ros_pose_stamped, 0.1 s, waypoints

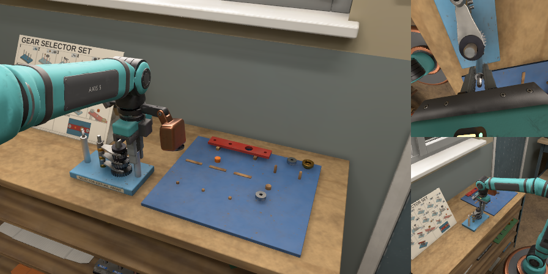R 544 -93 87, 0 -1 -100, 96 -29 0, 17. Base. Camera -205 -327 619, 85 6 -52, 9 -100 3
pose: {position: {x: 0.5436, y: -0.0933, z: 0.0865}, orientation: {x: 0.803, y: 0.596, z: -0.001, w: 0.003}}
gripper: {position: 0.0173}
base: {forward: 0.0000, left: 0.0000, turn_left: 0.000}

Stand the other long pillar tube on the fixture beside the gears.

pose: {position: {x: 0.5448, y: -0.0945, z: 0.0874}, orientation: {x: 0.805, y: 0.593, z: -0.001, w: -0.003}}
gripper: {position: 0.0243}
base: {forward: 0.0006, left: 0.0001, turn_left: 0.000}
